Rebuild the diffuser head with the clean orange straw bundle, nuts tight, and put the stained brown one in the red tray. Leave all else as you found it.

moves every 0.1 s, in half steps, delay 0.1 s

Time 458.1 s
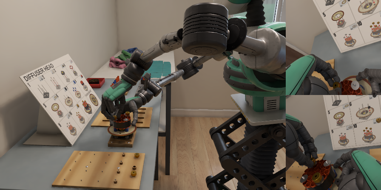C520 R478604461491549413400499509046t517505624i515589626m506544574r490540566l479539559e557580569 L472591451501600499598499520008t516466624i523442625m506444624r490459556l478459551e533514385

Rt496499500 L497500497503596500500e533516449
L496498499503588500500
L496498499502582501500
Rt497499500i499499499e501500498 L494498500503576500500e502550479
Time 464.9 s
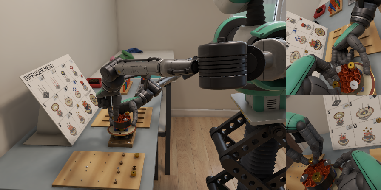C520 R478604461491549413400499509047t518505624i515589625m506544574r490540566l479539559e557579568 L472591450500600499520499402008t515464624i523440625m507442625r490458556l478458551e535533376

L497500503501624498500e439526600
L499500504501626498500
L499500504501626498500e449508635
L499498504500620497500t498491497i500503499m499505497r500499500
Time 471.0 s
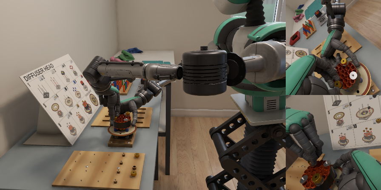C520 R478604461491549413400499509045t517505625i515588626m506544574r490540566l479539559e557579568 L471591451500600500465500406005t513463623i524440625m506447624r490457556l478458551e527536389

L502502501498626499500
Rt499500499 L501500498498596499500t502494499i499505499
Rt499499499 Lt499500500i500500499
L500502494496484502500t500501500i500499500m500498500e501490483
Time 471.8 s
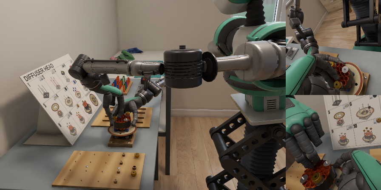C520 R478604461492549413400499509046t518505624i515589625m506544574r490540566l479539559e557579568 L471591451500600499435499424009t512466624i524438625m506445624r490457556l478458551e524537397

L500498497502372501500t502505500m500489501r500502506e560476391
Rt499499500 L501496498502382501500t502503500m500492501r500501505l501502506
L502496501503398503500m500497501r500501503l501501503e548452443
L502496501503412503500t501501501r500500502l500500502
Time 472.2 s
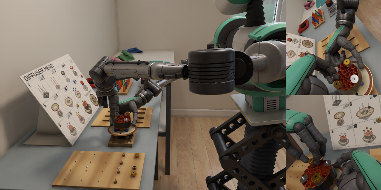C520 R478604461492549413400499509047t518505624i515589625m506544574r490540566l479539559e557580569 L471591450501600498525498403021t514471624i524435625m506434625r490459561l478460555e538530373

Ri497501501 L500498500502418501500r500500502l500500502
L502500501500422500500m500501500r500500502
L502498501500424500500r500500502e503478500
Re500502500 L502500501500422500500r500500502l500500502e496510502
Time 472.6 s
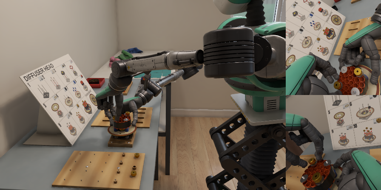C520 R478604461491549413400499509047t518504624i515589626m506544574r490540566l479539559e557580569 L471591451500600499574499432022t515472625i524435625m506435625r490459563l478460558e541521371

Rt499500500 L498502499500408500500e485532508
Ri498501499 L496500499500396500500l501500501
L496500502500386500500r500501501
L497500503499380502500e446490583
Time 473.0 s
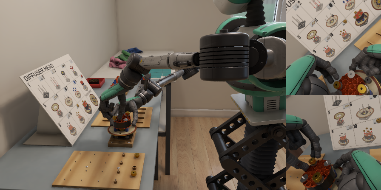C520 R478604461491549413400499509047t518504624i514589626m506544574r490540566l479539559e557580569 L472591450501600500598499483021t515472625i524435625m506435625r490459565l478460559e538525374

Rt499501500 L499500502497374500500
L500502500497374500500e449494606
L500502500498374499500
L502500501498374499500e465502609
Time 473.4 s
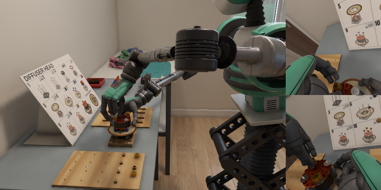C520 R478604461492549413400499509047t518504624i515589625m506544574r490540566l479539559e557579568 L471591450500600501569500572021t515472625i524435625m506435625r490460566l479460559e525525396

L504504501497374497500e478490607
Ri499501499 L502500501497374497500t500497500i500502500m500502500e488480607
L499498502498374499500t500494500i500505500m500505500e492502593
L499498502500380500500
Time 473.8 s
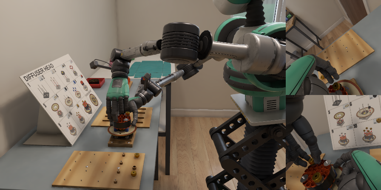C520 R478604461492549413400499509047t518505624i515589625m506544574r490540566l479539559e557580568 L472592450500600500498500600021t515471625i524435625m506436625r490460566l479460559e522523412

L502502501500422500500t500495500i500505500m500505500
Ri498500500 L500500500500468500500t501497499i500501500m500500499
Lt501492497i499502499m500502499r500500498l500500499
Ri498500501 Lt501491496i499502498m500502498r500500497l500500497
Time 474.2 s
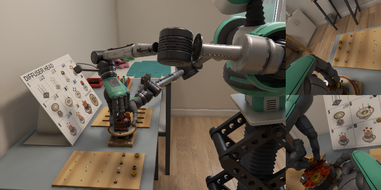C520 R478604461492549413400499509047t518505624i515589625m506544574r490540566l479539559e557580568 L472591451500600500443500582011t515467625i524440625m506440625r490460566l479460559e521528421

L498500499500506500500t501493498i499501499m500502499
L500500497500544500500t501493498i500502499r500500497e503476481
Ri497500500 L500498497500592500500t501492498r500500497l501499498
L500498497500620500500i500503499m500502499l501499498
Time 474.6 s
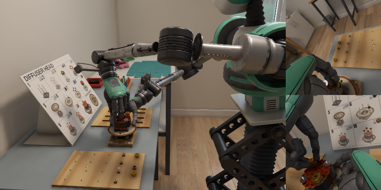C520 R478604461492549413400499509046t518505624i516589626m506544574r490540566l479539559e557580569 L472591451500600500462500592009t515465624i523441624m506441624r490460562l479460556e521523418

L498498496501624498500t500490497i499503499m500503499r500500497l501499498e517450430
Ri497501499 L498498496501624498500t499489496i499503499l500500498
Rt498500500 L500498497500624500500m500504499r500499497l500500498e529460412
L501500496500626500500t497488496m500505498l500500498
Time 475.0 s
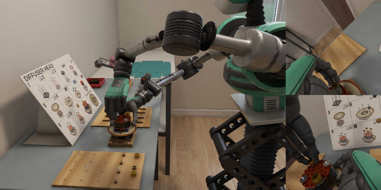C520 R478604461492549413400499509046t518505624i515589626m506544574r490540566l479539559e557579568 L472591451501600500547499588008t518465624i523442624m506441624r490460559l479459553e526515402

L498498496500626500500t496488496r500499498l500499498e542484397
Rt497499500 L498500496500626500500t494489496r500499498
L498500496500624500500t493490496i500502500e550512401
Rt496499500i498500500 L497498495503612500500
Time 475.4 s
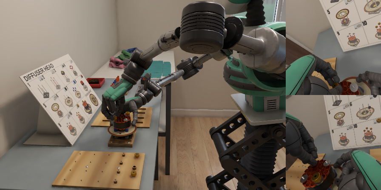C520 R478604461492549413400499509046t517505624i515589625m506544574r490540566l479539559e557580568 L472591451501600499598499518006t520463623i523443624m506442624r490459557l478459551e535514382

L497498495503600500500t492490496r499498499e537514440
Rt496499500 L495500496503592500500
Rt496499500 L494498498502586501500
L494500500504578501500t498490497i499506498e504544477
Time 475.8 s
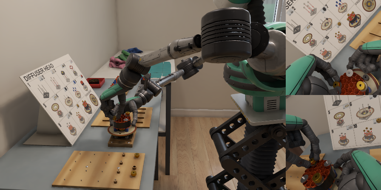C520 R478604461492549413400499509046t517505625i514589625m506544574r490540566l479539559e557579569 L472591450501600499586499450007t513463623i524440625m506442624r490457556l478458551e541517373

Rt495499499 L493500502503576500500e500572479
L496502502502580501500t503492498m500502499e489588491
Ri499500499 L499502502500586500500t503490497i499507498e484588507
Rt496499500i499500500 L499502502500592500500
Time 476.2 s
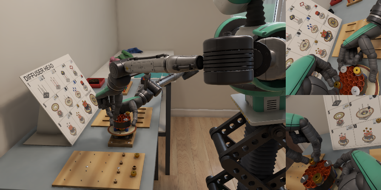C520 R478604461491549413400499510047t516505624i514589625m506544574r490540566l479539559e557580569 L471591450500600499546499411006t511463623i524440625m506445623r490457556l478458551e539533371

L500502503501606498500t504489497
Rt497499500 L500502503501608498500i499508497
L502502504501572498500
Ri499501500 L500502503500528500500i498509497m500500501
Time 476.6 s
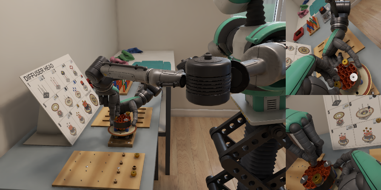C520 R478604461492549413400500510047t516504624i515588626m506544574r490540566l479539559e557579568 L471591450500600500485500401005t512463623i524440625m506445622r490457556l478458551e532539380

Rt497500500
Rt498500500
Ri499501499 Lt503492498i499506498
Lt501498500i500502500
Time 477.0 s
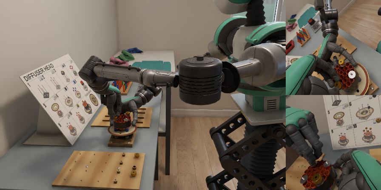C520 R478604461492549413400500509047t516504624i515589626m506544574r490540566l479539559e557579569 L471590451501600501473501404005t512463623i524441625m506445623r490457556l478458551e530540383

Rt498500500i499501499 Lt500501500i500499500m500499500
Rt498500500 Lt500501500i500498500m500498500
Ri499501500 Lt500501500i500498500m500497500
Rt498500500 L500502500t500502500i500497500m500496500
Lt501506500i500495500m500492501r500501502l500501502
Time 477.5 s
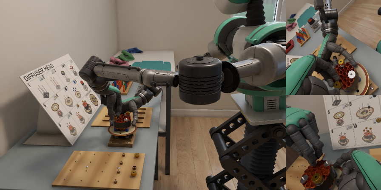C520 R478604461492549413400500509047t517504624i515589625m506544574r490540566l479539559e557579569 L471591451500600500473500404009t512466624i524439625m506444623r490457556l478458551e530540383

Lt503508500i500496500m500492502r500502504
Rt499500500 Lt503506500r501503505l501502505
Ri499501501 Lt502503500m500497501r500501506l500501503
Rt499501500 Lm500498500
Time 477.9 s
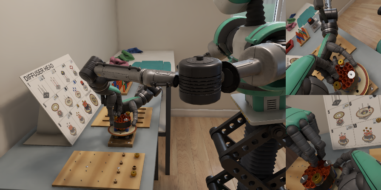C520 R478604461492549413400500509047t517504624i515589625m506544574r490540566l479539559e557579569 L471591451500600500473500404023t514472624i524434625m506436625r490459559l478460554e530540383

Lm500499500r500500504l500500502
Ri498500500
Lr500500502
Ri498500499 Ll501500502
L501496496500498500500t501502500i500498500m500498500r500500501
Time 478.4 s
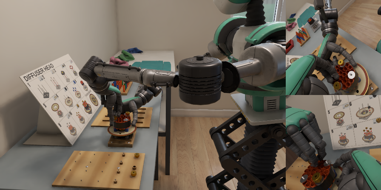C520 R478604461492549413400499509047t518505624i516589626m506544574r490540566l479539559e557579568 L471591451500600500473500404024t514473624i524434625m506434625r490459565l478461558e530540383

L504478483500486500500
L510466464500466500500l500500501
L521474431500436500500
Rt498500500 L532492404500410500500
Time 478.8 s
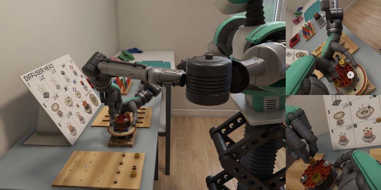C520 R478604461492549413400499509047t518505624i516590625m506544574r490540566l479539559e557579568 L474586444500600499497499400028t515475624i524432625m506432625r490460566l479461559e538538372

Ri497499500 L536500389500398500500
L536500389500396500500
L535502393501396498500
L536506395501396498500
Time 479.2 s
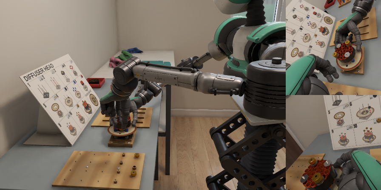C520 R478604461492549413400499509047t517505624i515590625m506544574r490540566l479539559e557579568 L481586421500600500565500424028t515475624i524432625m506432625r490460566l479461559e563536353

L534514395500398500500
L531528401498404499500
Ri498498500 L525556424500426497500
L514580452498452499500
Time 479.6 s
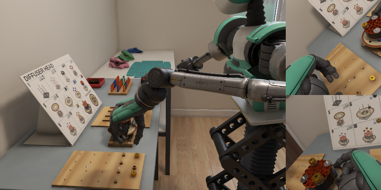C520 R478604461491549413400499509047t517505624i515590625m506544574r490540566l479539559e557579568 L488592401500600500598500480028t515475624i524432625m506432625r490460566l479461559e581537347

L507584477498476499500
Ri498498499 L501568493
Rt499500500 L500538500
hold
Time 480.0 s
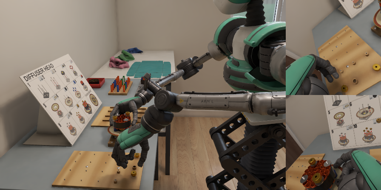C520 R478604461491549413400499509047t517504624i515589625m506544574r490540566l479539559e557579568 L489605398500600500600500490028t515475624i524432625m506432625r490460566l479461559e581538347

Ri499498500
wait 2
L498502499
Rt499501500 L500514503
Ri498498501 L502528507
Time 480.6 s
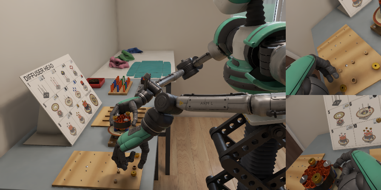C520 R478604461491549413400499509047t518504624i515589625m506544574r490540566l479539559e557579568 L489607399500600500600500490028t515475624i524432625m506432625r490460566l479461559e580539348

L503532505
L502526501t500498500i500503500m500502500
L500514500t500493500i500505500m500508500
Lt500489500i500505500m500510500
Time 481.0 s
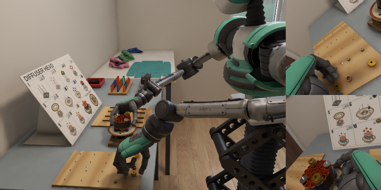C520 R478604461491549413400499509047t518504624i515588626m506544574r490540566l479539559e557579568 L489612399500600500600500490024t515473624i524434625m506434625r490460566l479461559e579539348

Li500505500m500504500
Lt500497500i500505500m500504500
Lt500502500i500501500m501500500
Ri498499499 Lt500498499i499501499m500504499r500500499
